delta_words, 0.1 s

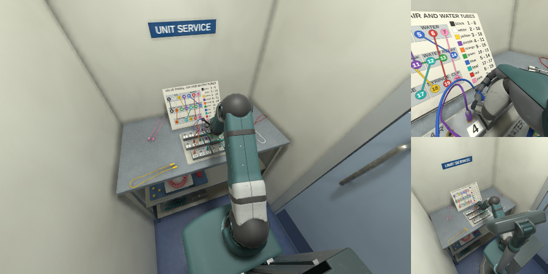R 5 668 751, -57 70 43, 58 -3 81, 1, tips 17 34 107, 19 56 109, 6 45 63. Base. Head -19 47. Camera 740, 0 73 68, 100 0 0

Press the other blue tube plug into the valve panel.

R down 14 away 1 tipaway 6 cw 4 tipleft 8 close 1t503508496i501491495m500500500 B500500500
